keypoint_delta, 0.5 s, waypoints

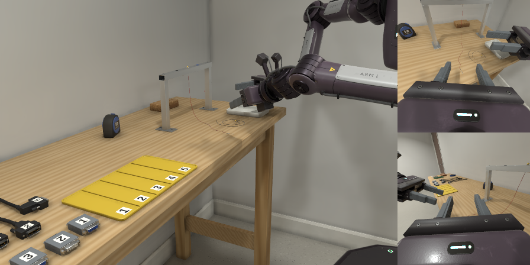R 143 252 1245, -84 0 -54, -54 0 84, 50. L 123 271 1117, -46 43 78, 86 0 51, 60. Camera 384, -1 31 95, 100 3 0

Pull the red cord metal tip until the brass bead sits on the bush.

done
